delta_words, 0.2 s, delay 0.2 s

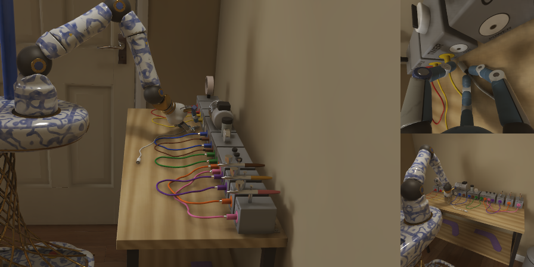R 3 644 1789, 56 65 51, -49 76 -42, 22, tips 0 -32 146, 11 5 146, -12 5 146. Base. Camera 660, 2 35 94, 100 -6 0

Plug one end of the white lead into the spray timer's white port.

R down 1 tipaway 0 open 6t500500500i504507503m501506501
